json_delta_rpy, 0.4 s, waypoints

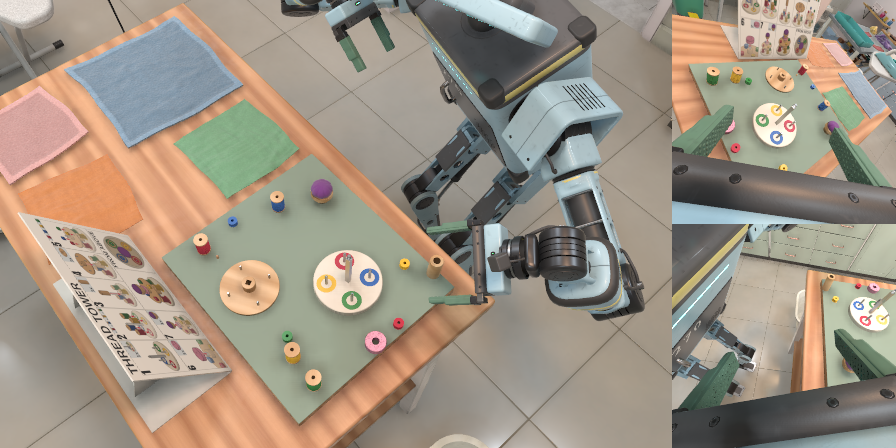R 326 -61 275, -21 74 -64, 83 48 28, 110. L 454 421 263, 71 -51 -49, -42 -86 29, 110. Base. Camera 816 772 1202, -22 -46 -86, -90 43 0

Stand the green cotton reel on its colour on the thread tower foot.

{"right": {"position": {"x": 0.2, "y": -0.2, "z": -0.2}}, "left": {"position": {"x": 143.3, "y": -6.4, "z": -78.2}, "rotation": {"roll": 0.8, "pitch": 9.5, "yaw": 8.8}}}
